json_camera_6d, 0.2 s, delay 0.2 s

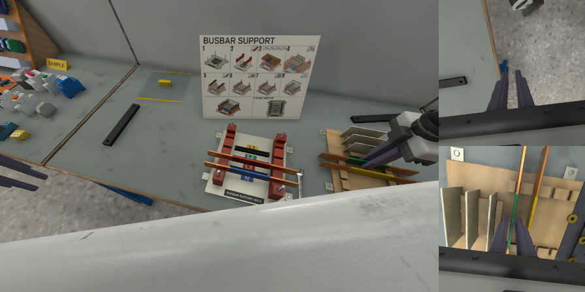R 483 53 495, 0 53 85, -25 82 -51, 16. L -420 78 343, 0 53 85, -25 82 -51, 16. Base. Camera 473, 0 -53 -85
{"right": {"position": [0.483, 0.053, 0.495], "rotation": [0.968, 0.213, -0.130, -0.249, 0.822, -0.512], "gripper": 0.016}, "left": {"position": [-0.420, 0.078, 0.343], "rotation": [0.967, 0.216, -0.134, -0.254, 0.821, -0.511], "gripper": 0.016}, "base": [0.000, 0.000, 0.000]}

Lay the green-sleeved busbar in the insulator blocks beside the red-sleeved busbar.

{"right": {"position": [0.484, 0.054, 0.496], "rotation": [0.968, 0.213, -0.130, -0.250, 0.822, -0.511], "gripper": 0.000}, "left": {"position": [-0.420, 0.078, 0.343], "rotation": [0.967, 0.216, -0.134, -0.254, 0.821, -0.511], "gripper": 0.016}, "base": [0.000, 0.000, 0.000]}
